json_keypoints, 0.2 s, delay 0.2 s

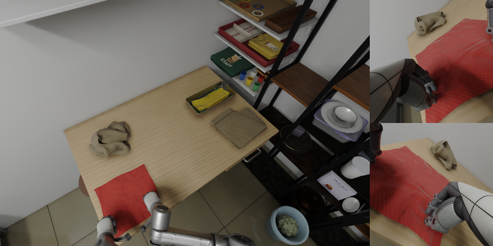R 641 -104 16, 0 0 -100, 100 -7 0, 4, tips 17 41 134, 24 62 135, 6 61 135, -11 57 131. L 660 95 15, 0 0 -100, -100 7 0, 4, tips 17 -42 132, 24 -62 134, 6 -63 134, -12 -61 132. Base. Camera 379 -106 1087, 45 -34 -83, -59 -81 2
{"right": {"points": [640.1, -104.0, 135.7, 628.6, -103.5, 15.7, 652.5, -105.1, 15.8], "thumb": [17.1, 41.3, 133.6], "index": [24.4, 61.7, 134.8], "middle": [6.4, 61.2, 135.0], "ring": [-11.2, 56.6, 131.0]}, "left": {"points": [660.0, 95.2, 135.1, 647.7, 95.9, 15.1, 672.0, 94.2, 15.1], "thumb": [17.3, -42.0, 132.3], "index": [24.2, -62.5, 134.0], "middle": [6.5, -62.7, 134.3], "ring": [-11.5, -60.7, 131.6]}, "base": [0.0, 0.0, 0.000]}

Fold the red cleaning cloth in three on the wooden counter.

{"right": {"points": [635.1, -104.2, 136.0, 622.7, -103.7, 16.0, 648.4, -105.4, 16.1], "thumb": [16.6, 39.9, 134.0], "index": [24.3, 61.8, 134.8], "middle": [6.4, 61.5, 135.3], "ring": [-11.2, 57.2, 131.0]}, "left": {"points": [654.3, 95.1, 134.9, 638.0, 95.9, 14.9, 670.4, 93.6, 14.9], "thumb": [15.8, -36.6, 134.6], "index": [25.2, -65.3, 135.8], "middle": [6.5, -64.8, 136.1], "ring": [-11.5, -65.2, 131.5]}, "base": [-0.1, 0.0, 0.000]}
